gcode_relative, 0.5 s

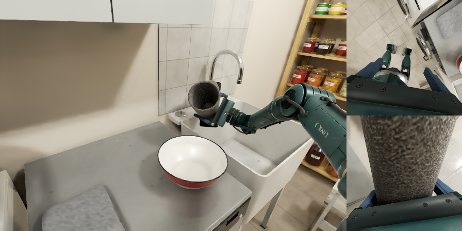R 260 -838 1034, 92 -34 20, -32 -32 89, 110. L 285 -45 1212, 0 0 -100, 0 -100 0, 110. Camera 298 -107 1350, 10 -88 -47, -99 -14 4

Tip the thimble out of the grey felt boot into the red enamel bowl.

T1 G91 G1 X31.8 Y12.5 Z54.0 A6.4 B-3.6 C-3.9 S100.0
